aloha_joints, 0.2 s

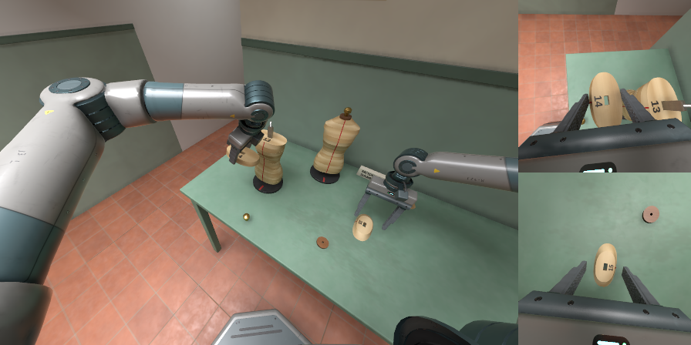R joints 101 75 -124 113 -89 70 -101, 441 -459 68, -12 8 -99, 67 74 -3, 86. L joints 97 12 -93 102 -109 100 139, 640 12 264, 42 22 -88, 74 -65 19, 76. Torso joints 699. Base. Camera 136 -10 666, 70 -6 -71, -9 -100 0
[1.696, 0.205, -1.617, 1.775, -1.896, 1.743, 2.430, 0.59, 1.754, 1.306, -2.163, 1.976, -1.553, 1.222, -1.771, 0.67, 0.699, 0.000, 0.000, 0.000]

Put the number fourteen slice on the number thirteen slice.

[1.815, 0.119, -1.593, 1.600, -1.794, 1.745, 2.331, 0.56, 1.755, 1.307, -2.162, 1.977, -1.553, 1.223, -1.771, 0.67, 0.699, 0.000, 0.000, 0.000]
